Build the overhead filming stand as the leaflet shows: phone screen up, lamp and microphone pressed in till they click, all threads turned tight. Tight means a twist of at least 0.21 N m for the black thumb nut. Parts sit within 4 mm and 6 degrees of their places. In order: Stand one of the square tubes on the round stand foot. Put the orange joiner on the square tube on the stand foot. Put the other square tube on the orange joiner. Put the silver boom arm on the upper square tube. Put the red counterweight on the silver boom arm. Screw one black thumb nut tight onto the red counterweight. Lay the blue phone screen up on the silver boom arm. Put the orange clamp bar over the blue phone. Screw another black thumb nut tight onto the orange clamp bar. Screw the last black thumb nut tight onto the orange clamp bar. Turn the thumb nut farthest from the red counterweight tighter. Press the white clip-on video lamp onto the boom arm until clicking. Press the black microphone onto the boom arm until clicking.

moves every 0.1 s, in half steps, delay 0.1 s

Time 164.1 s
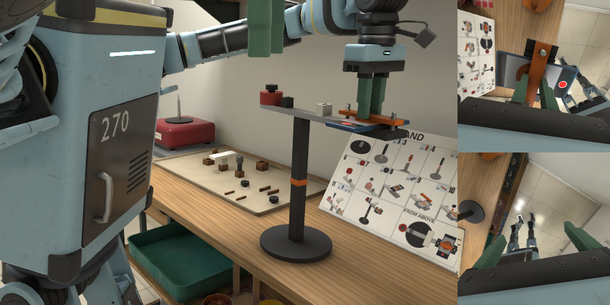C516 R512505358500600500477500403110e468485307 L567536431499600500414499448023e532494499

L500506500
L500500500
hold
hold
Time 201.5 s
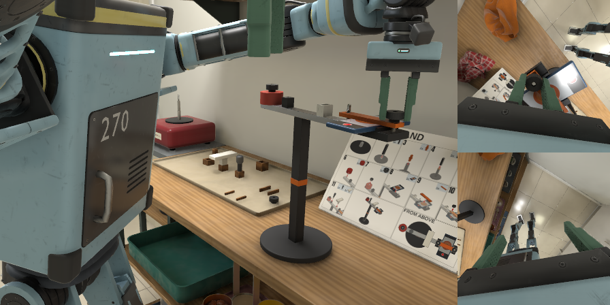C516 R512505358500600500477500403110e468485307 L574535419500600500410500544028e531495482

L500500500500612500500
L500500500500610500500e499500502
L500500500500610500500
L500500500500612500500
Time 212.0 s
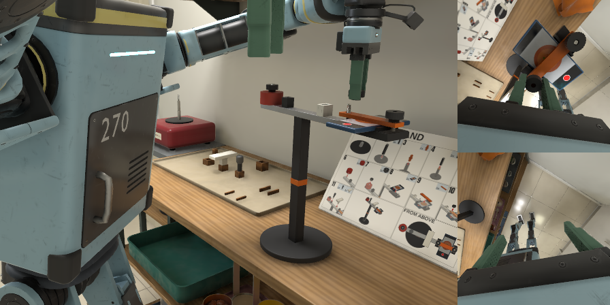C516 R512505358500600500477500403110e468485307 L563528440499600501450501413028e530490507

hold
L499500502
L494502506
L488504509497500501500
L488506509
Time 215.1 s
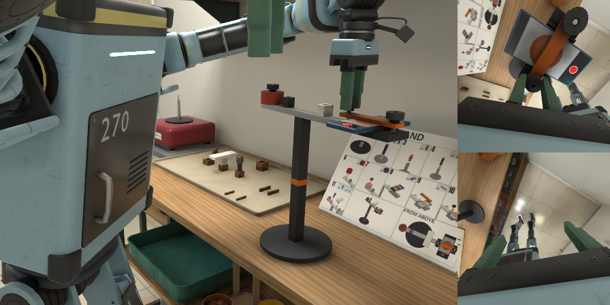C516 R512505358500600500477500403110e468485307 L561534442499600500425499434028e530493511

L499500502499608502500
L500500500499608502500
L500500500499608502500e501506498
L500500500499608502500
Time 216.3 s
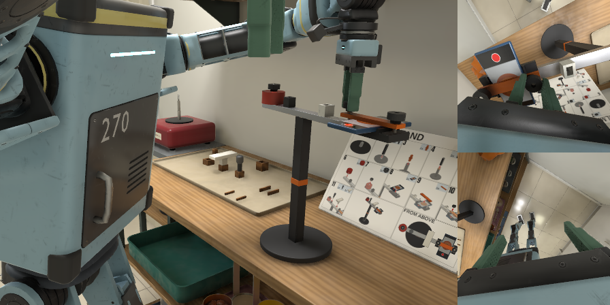C516 R512505358500600500477500403110e468485307 L561534442498600500511500599028e531496511

L500500500500606500500
L501500498498602499500e502504501
L498500499499564502500
L500500500499524502500
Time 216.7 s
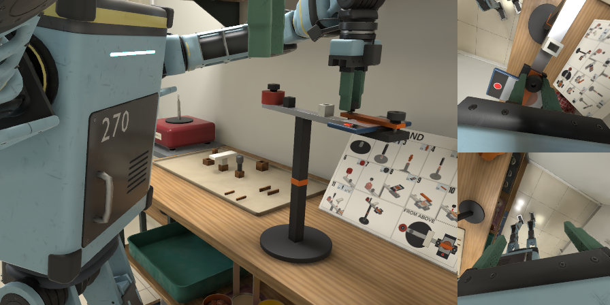C516 R512505358500600500477500403110e468485307 L561534442498600500578501563028e531498510

hold
L500498500500500500500
hold
hold
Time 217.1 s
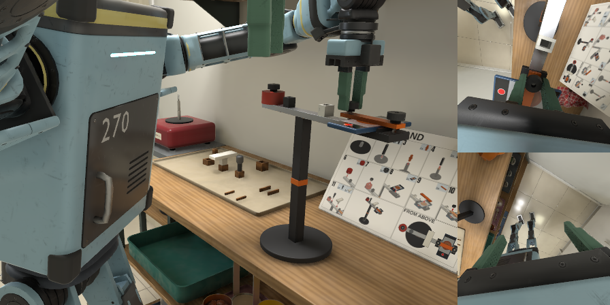C516 R512504359500600500477500403110e468486307 L561534442498600501584501554028e531498511

L501500498498500499511
hold
L500500500
hold
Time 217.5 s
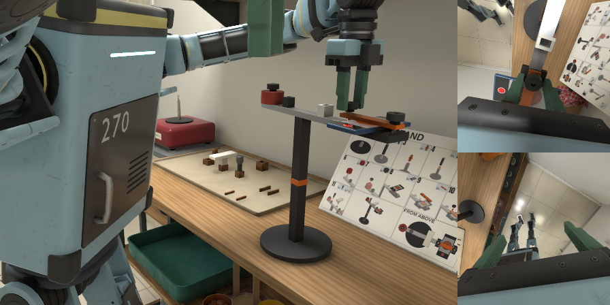C516 R512504358500600500477500403110e468486307 L561534442499600500584501554039e531498511

L500500500502492501500
L500500500502454501500
L500500500500414500500
L500500500500394500500e496490502
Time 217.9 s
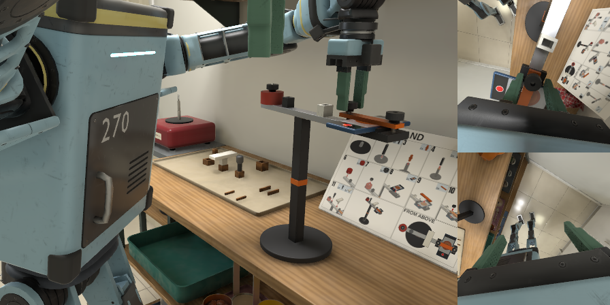C516 R512505358500600500477500403110e468486307 L561534442498600500575501566039e531498510

L500500500500390500500
L500498500503388499500
L500502500503388499500e499492502
L500500500501390498500
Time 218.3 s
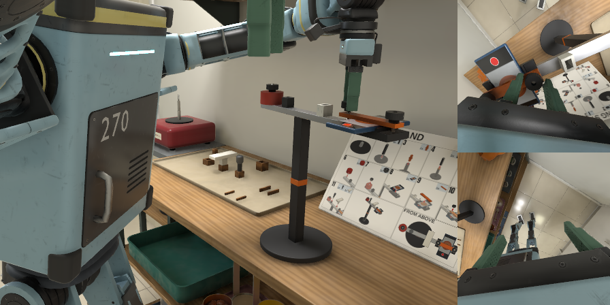C516 R512505359500600500477500403110e468485307 L561534442498600500505500600039e531496511

L500500500500390500500e496488502
L500498500500390500500
L500498500502388501500
L500502500502388501500e497490501
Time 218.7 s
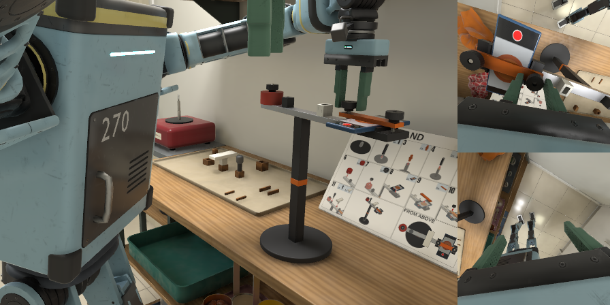C516 R512504359500600500477500403110e468485307 L561533442499600500430499572039e530494511

L500500500503390499500
L500498500501390498500
L498500499500390500500e496488502
L500500500500390500500
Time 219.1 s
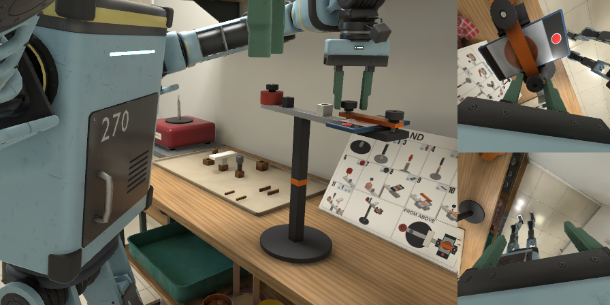C516 R512505358500600500477500403110e468485307 L561534442499600500400499497039e530492511

L500500500502388501500
L500500500502388501500e496486500
L500500500503390499500
L500500500501390498500
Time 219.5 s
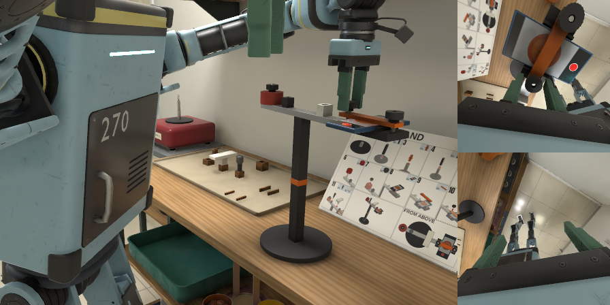C516 R512505358500600500477500403110e468485307 L561534442498600500434499425039e529489511

L500500500500390500500e496488502
L500500500500390500500
L500500500502390501500e494482499
L500498500502390501500
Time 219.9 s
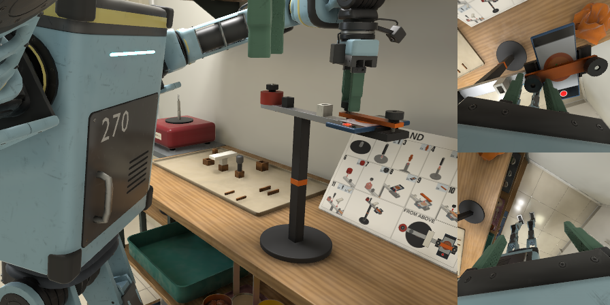C516 R512505358500600500477500403110e468486307 L561534442498600500510500401039e528487511

L500498500501388498500
L498502499501388498500e494482499
L500500500500390500500
L500500500500390500500
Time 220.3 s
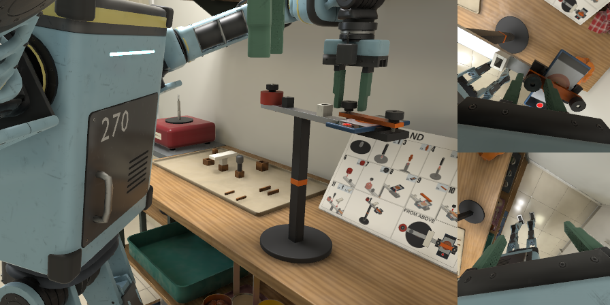C516 R512505358500600500477500403110e468485307 L561534442499600500580501440039e527483511

L500500500502398501500e493482496
L500500500502436501500
L500498500500476500500
hold
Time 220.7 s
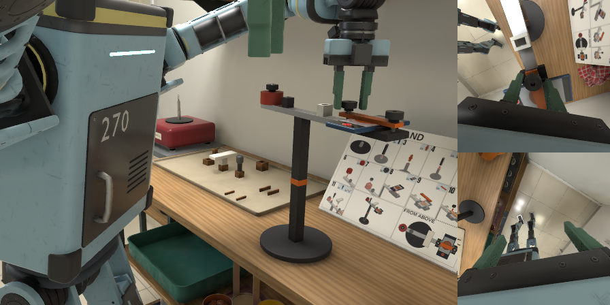C516 R512504358500600500477500403110e468485307 L561534442498600500600502504039e525479510

L500500500500500500484
hold
hold
hold
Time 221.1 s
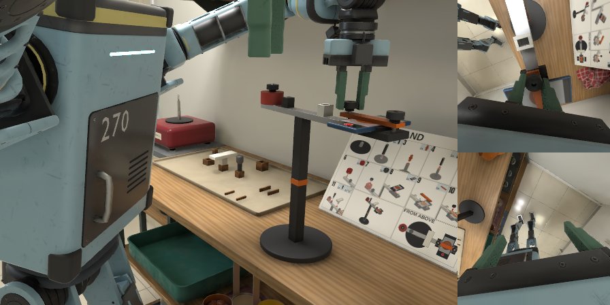C516 R512505359500600500477500403110e468485307 L561534442498600500600502506029e526479510

L500500500500508500500
L500500500500546500500
L500500500498588499500
L500500500498606499500e507518504
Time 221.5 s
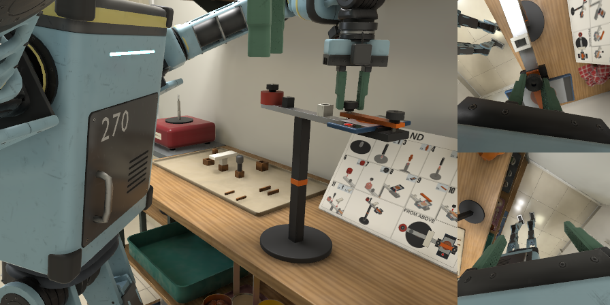C516 R512504358500600500477500403110e468485307 L561534442498600500600502492028e526480511

L501500498498610499500
L501500498497612501500e504512500
L503500499497612501500
L500500500497610501500
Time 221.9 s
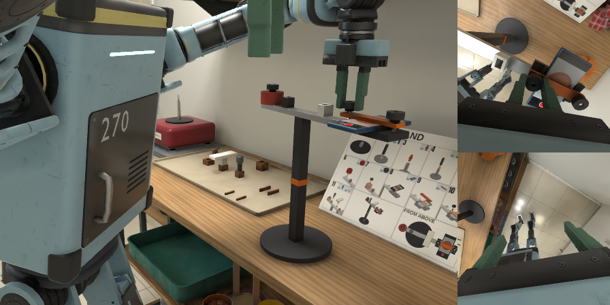C516 R512504358500600500477500403110e468485307 L561534442498600500563501422028e527484511

L500500500498610499500
L500500500498612499500e503512502
L500500500497612501500
L501500498497610501500
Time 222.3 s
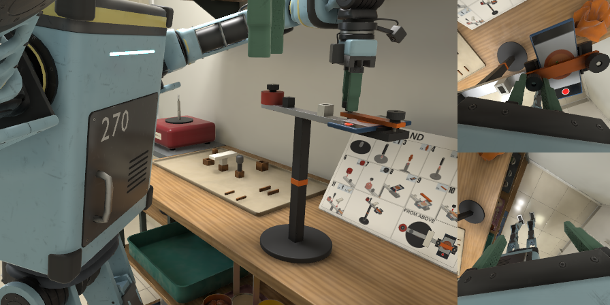C516 R512505358500600500477500403110e468485307 L561534442499600501486500401028e528487511

L501500498499610502500e504512500
L501500498497610501500
L500500500497612501500
L500498500497612501500e502508501
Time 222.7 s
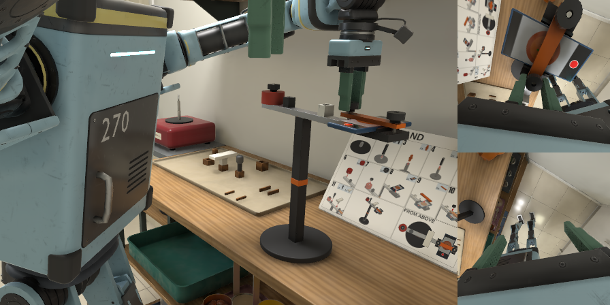C516 R512505358500600500477500403110e468486307 L561534442498600500418499443028e529490511

L500500500499610502500
L500500500500610500500
L498500499500612500500e504510498
L498498499499612502500
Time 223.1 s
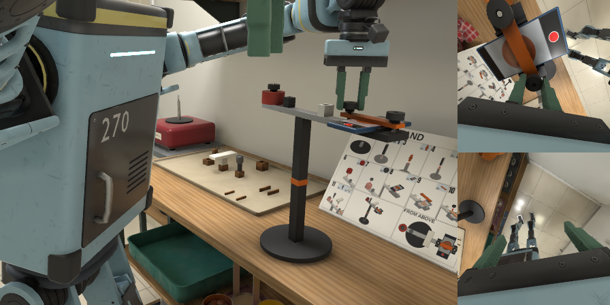C516 R512504358500600500477500403110e468485307 L561534442499600500402499522028e530493511

L500498500499612502500
L500500500499610502500e501506498
L500500500500610500500
L500498500500612500500
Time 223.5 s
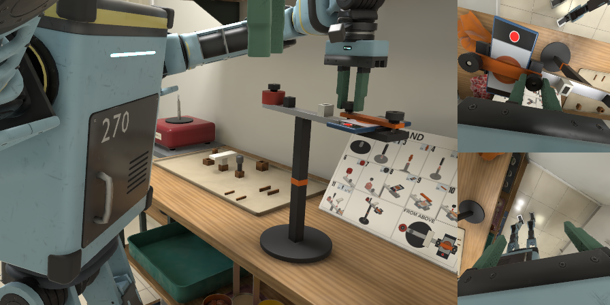C516 R512504359500600500477500403110e468485307 L561534442498600500450499587028e531495511

L500500500499612502500
L500500500499610502500e501504498
L500500500500610500500
L500500500500612500500
